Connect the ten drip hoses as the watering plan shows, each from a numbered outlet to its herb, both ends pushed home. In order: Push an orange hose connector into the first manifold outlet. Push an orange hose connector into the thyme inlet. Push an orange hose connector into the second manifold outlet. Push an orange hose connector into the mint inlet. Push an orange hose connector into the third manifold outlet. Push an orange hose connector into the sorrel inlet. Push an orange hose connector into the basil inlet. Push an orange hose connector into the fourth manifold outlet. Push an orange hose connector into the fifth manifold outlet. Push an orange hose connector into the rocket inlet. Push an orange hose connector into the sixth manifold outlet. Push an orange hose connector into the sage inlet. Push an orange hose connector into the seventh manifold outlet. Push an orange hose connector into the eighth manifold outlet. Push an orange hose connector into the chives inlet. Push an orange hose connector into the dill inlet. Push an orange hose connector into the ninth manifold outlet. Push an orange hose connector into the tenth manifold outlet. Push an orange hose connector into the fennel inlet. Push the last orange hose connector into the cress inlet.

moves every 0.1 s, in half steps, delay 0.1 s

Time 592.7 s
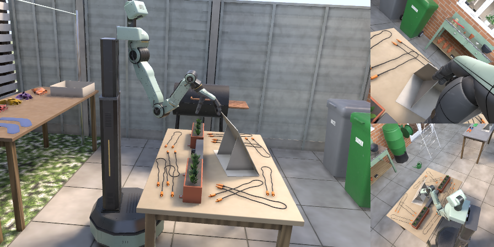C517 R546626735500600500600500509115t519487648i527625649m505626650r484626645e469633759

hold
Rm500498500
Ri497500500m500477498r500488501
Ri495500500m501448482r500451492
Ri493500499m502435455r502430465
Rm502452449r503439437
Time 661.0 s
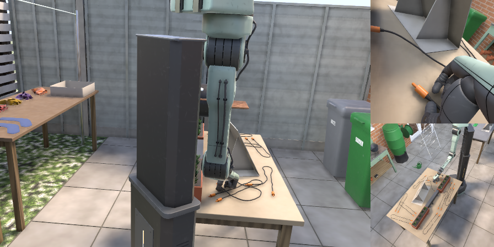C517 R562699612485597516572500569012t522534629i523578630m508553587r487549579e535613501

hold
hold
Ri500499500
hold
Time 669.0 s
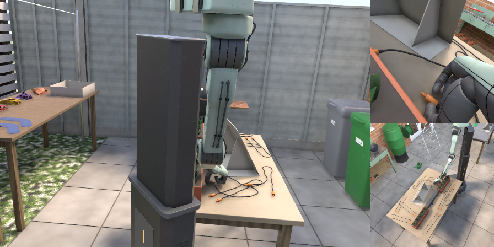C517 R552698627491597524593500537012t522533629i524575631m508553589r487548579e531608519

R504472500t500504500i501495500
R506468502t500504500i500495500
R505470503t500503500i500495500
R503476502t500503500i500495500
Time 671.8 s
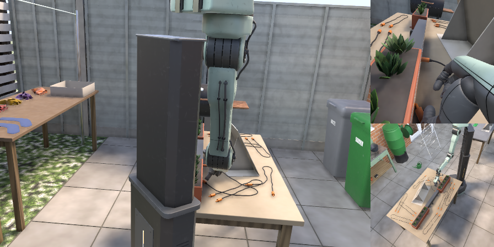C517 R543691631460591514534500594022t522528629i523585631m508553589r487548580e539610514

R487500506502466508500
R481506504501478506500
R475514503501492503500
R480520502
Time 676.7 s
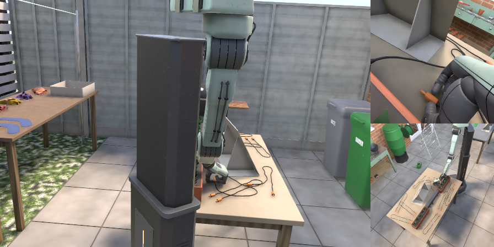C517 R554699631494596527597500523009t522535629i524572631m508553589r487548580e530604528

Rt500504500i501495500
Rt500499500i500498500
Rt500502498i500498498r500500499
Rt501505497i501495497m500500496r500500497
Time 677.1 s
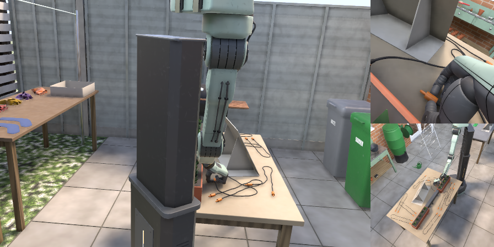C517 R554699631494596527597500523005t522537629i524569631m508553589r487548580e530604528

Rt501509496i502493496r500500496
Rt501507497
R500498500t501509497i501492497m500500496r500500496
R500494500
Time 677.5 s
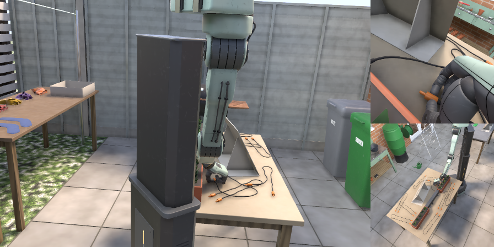C517 R554699631494596527597500523002t522539628i526568630m508553585r487548576e530604528

R500488500m500500496r500500497
R500482500i501492496m500500496r500501497
R500476500
R500468500m500500497r500501497
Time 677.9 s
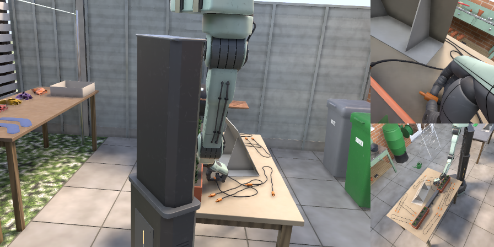C517 R554696631494596527597500523002t522539628i525567630m508553580r487549572e530605527

R500468500m500500497r500501497
R500474500
R500482500m500501498r500501498
hold
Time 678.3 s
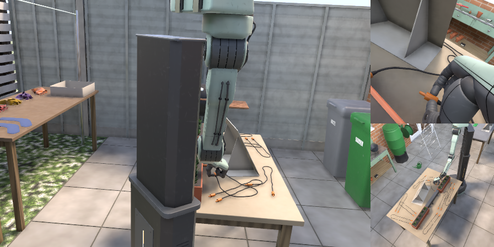C517 R554690631494596527597500523002t522539628i525567630m508553577r487550568e530607523

R502498501
hold
R500500500
hold
R499494497500492500500
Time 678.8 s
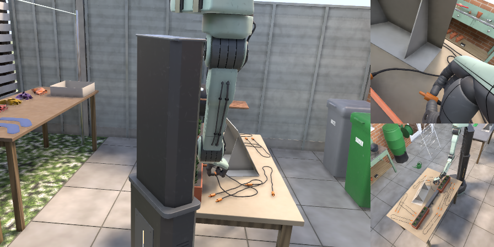C517 R554689631493596527597500523003t522539628i525567630m508554576r487551568e530607523

R500486496500482500500
R501480491500470500500
R498476485500458500500
R496478481500452500500
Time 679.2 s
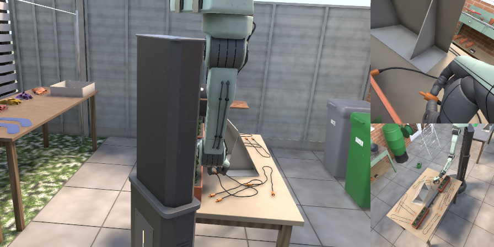C517 R553686629489596525592500540003t522539628i525567630m508554576r487551568e532609517

R494484480502454501500
R493490481502454501500
R491496480500454500500
R491500480499456502500
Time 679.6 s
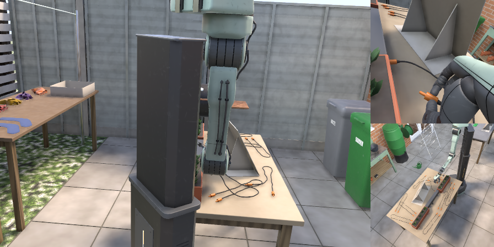C517 R551683625481596520571500570003t522539628i525567630m508554576r487551568e533612506

R492506483501458503500
R492510483502458501500
R491514480500458500500
R490518482499458502500
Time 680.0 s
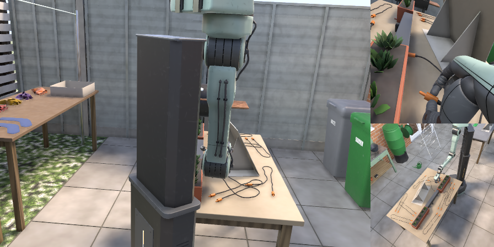C517 R549684620476596512545500589003t522539628i525567630m508554576r487551568e535613502

R490522482501456503500
R491524485502458501500
R490526486500462500500
R490524489499470502500
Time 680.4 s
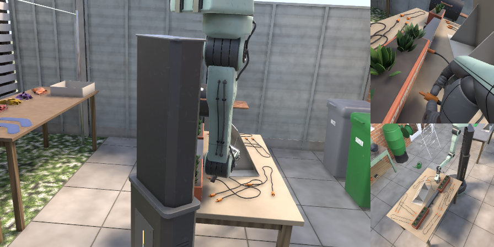C517 R547689616473596504515500599003t522539628i525567630m508554576r487551568e537612504

R493518496499478502500
R497510498500488500500
R498502499
Rt503508497r499501500
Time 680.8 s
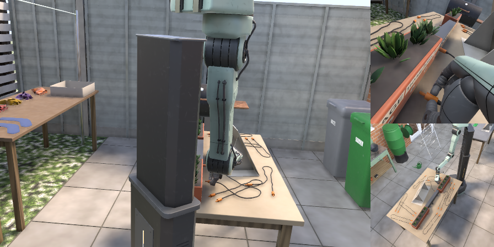C517 R545692615472596500501500600003t522539628i525567630m508554576r487551568e539611508

hold
hold
hold
hold
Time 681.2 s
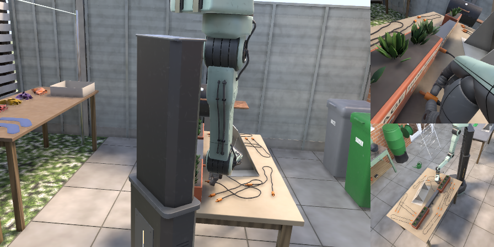C517 R545692615472596500501500600003t523539628i525567630m508554576r486552568e539611507

hold
hold
R492500502500492500500
R482500503500486500500
R482500503
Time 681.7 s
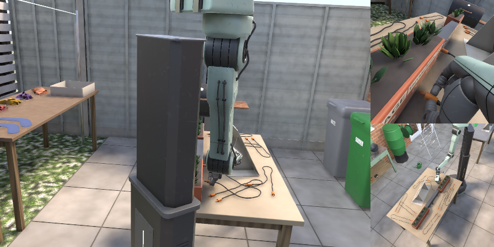C517 R544692615472596499497500600003t523539628i525567630m508554576r486552568e539611508

R487502501
R490500501
R493500500
R496500500
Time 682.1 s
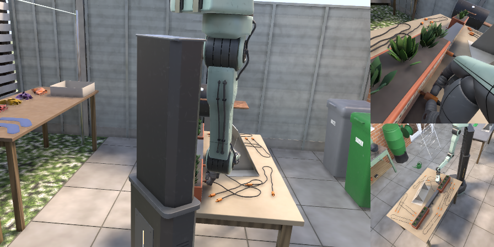C517 R541692616472596499495500600002t523539628i525567630m508554576r486552568e539611509

R498500499500498500500
R498500499
hold
Rt501510496i502490494
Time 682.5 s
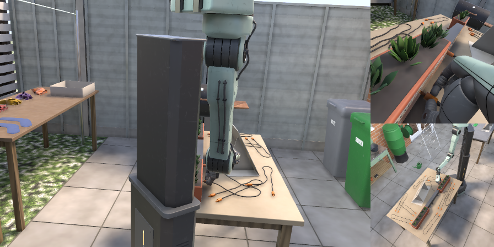C517 R541692616472596499494500600002t524539628i525567630m508554576r486552568e539611509

R497498498500504500500t502517492i504483489m500500501r501500501
R492496497500508500500t502522489i505479486
R490496496500510500500
R488498497500508500500t503523488i505478484m500500499r500500499
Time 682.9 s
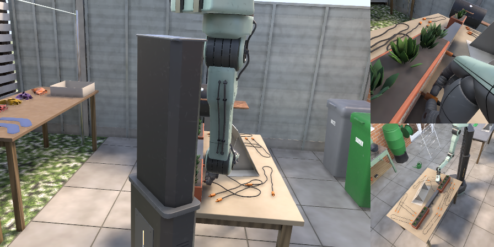C517 R540692615472596500498500600001t523541628i525567631m508554577r487552568e538611508

R485500498500508500500i505477484
R484500499500510500500
R482500498500508500500
R481500497502508501500
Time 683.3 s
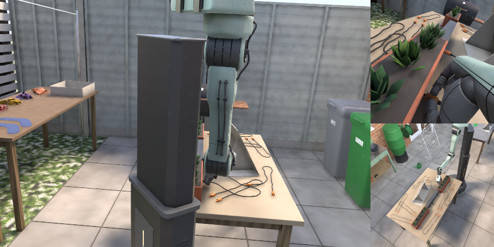C517 R539692615472596502506500600000t522541628i525567631m508554576r487552567e537612505

R478500498
R475502498t504522487i505477484
R479502499498500499500
R478502498
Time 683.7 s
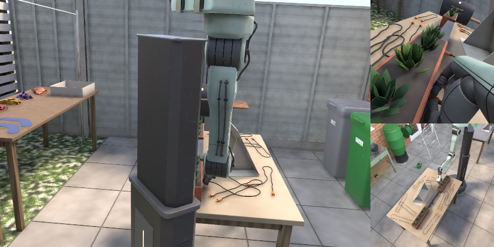C517 R537692615472596503509499600000t520541628i524567631m508554576r487552567e536612503

hold
hold
R494504499t504517491i504482489
R508506498t501506498i501493497
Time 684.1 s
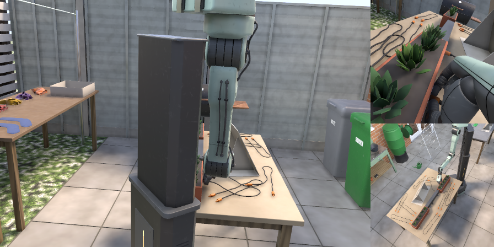C517 R537692615472596503509500600000t519542628i524567631m508554576r487552567e536612503

R511506497t500499500i500500501
Ri500501500
R506502499t499499500i500501500
R507498497t499499500i500501500
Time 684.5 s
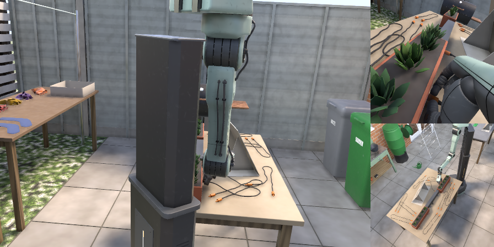C517 R538692615472596502508500600003t520540628i524569632m508554576r487552567e536612504

R506488499t499497499i499503499
R503476499t500493501i499508499m500499504r500499503
R503460499t502490502i499512499m500499507r500499506
R507446497t502493501i499509500m500500507r500499506
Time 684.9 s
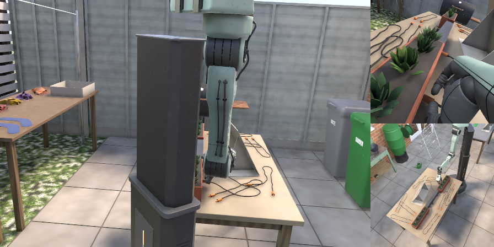C517 R539688615472596502508500600010t519535628i524574631m508553578r487551569e536612503

R514438492500494500500t502498500m499500507r500499507
R521434485500488500500t501502499m499500507r500499506
R527422477500484500500i500499500r500498505
R528412470501480503500m500500504r500499503
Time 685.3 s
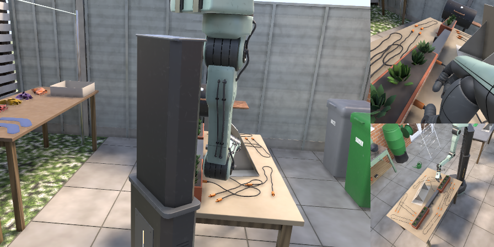C517 R543674612472596501503499600016t522532629i523581631m508553587r487549577e536613500

R526406469499476502500
R522406473497472501500
R518416478497474501500
R515432484497478501500
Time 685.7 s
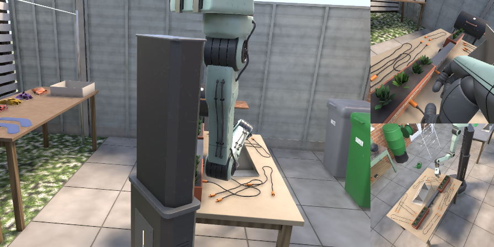C517 R548653606472596497485499599015t522532628i523580631m508553590r487549579e538613500

R512450489497482501500
R510468492497488501500
R507482497
R503494499499498502500
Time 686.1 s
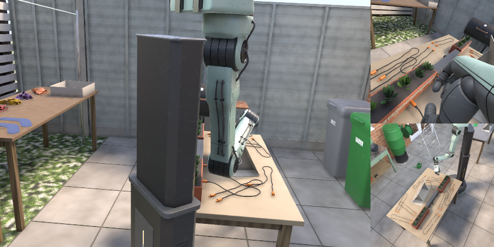C517 R550644603473596493474500597015t522532628i523580631m508553590r487549579e541612504

hold
hold
B504500502
B514500508
